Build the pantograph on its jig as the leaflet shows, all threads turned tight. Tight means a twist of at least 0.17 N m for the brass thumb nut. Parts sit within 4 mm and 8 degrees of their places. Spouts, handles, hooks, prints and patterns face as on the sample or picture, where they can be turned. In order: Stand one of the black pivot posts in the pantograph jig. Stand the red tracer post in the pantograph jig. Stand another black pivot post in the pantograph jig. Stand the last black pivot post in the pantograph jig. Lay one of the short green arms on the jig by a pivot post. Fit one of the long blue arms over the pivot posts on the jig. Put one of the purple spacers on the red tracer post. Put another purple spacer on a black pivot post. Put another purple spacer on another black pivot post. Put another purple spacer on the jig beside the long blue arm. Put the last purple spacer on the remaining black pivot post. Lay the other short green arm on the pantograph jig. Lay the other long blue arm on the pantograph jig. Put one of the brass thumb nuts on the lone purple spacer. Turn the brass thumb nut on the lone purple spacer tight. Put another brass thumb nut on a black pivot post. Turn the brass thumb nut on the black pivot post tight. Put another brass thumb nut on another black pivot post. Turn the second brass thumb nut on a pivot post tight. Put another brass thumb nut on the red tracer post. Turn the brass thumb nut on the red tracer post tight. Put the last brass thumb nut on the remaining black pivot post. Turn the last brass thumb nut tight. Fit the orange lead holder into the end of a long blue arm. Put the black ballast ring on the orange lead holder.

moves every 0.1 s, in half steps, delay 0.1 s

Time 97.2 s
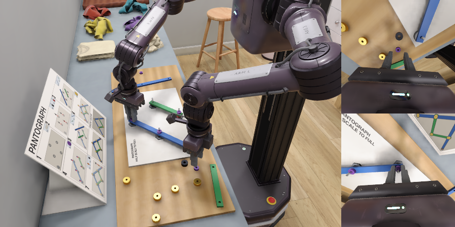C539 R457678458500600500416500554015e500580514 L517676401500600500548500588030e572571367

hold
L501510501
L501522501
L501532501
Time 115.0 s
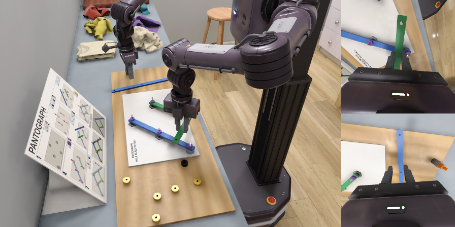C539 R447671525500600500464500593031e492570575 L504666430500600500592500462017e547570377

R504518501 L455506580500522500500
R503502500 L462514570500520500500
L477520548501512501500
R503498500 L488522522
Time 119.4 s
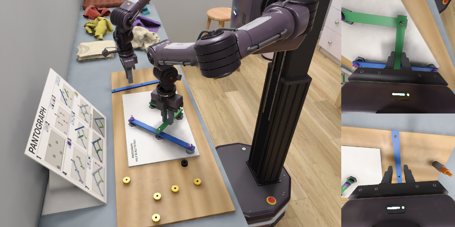C539 R447677526500600500465500594031e492574574 L493677451500600500584500446017e527576394

R501538499
R503534500
R503522500
R503510500
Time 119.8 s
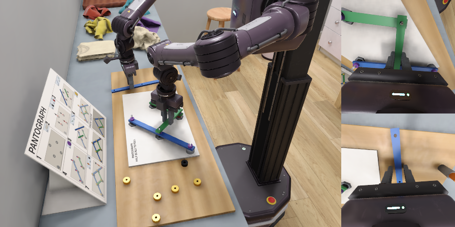C539 R447684525500600500465500594031e492578572 L493677451500600500584500446017e527576394

hold
hold
R501498501500502500469 L503500500500500500515
hold
R503498500
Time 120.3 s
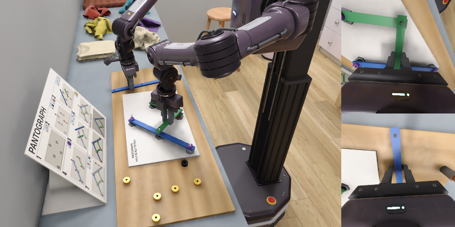C539 R447686525500600500465500594031e492579571 L493677451500600500584500446017e527576394

hold
hold
hold
hold
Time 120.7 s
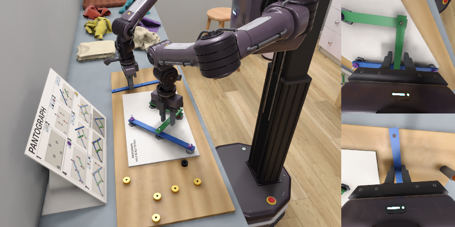C539 R447686525500600500466500594018e492579572 L493677451500600500584500446032e527576394

hold
R503480500 L503480494
R503458497 L507464485500498500500
R507436487e500468503 L515464466499484501500
R513424476500496500500e497460497 L523474449500472500504
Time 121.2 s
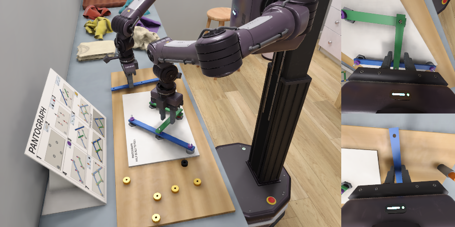C539 R447682525500600500465500594018e492577573 L493673449500600500584500446032e529574392

R522428454500484500500e493462484 L525486439500466500500
R530444434500472500500 L525494437500464500500
R536466420500468500500 L525498437500464500500
R538486413500468500500 L526500438500464500500
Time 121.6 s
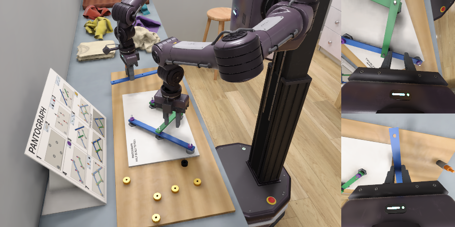C539 R451667516500600500455500589018e491569571 L498669437500600500595500468032e539572382

R539496411500468500500 L526498438500464500500
R539500414500466500500e491498431 L526498441500466500500
R539500414500466500500e495494424 L526498441499466499500
R538500413500468500500 L526498441499464499500e550498477
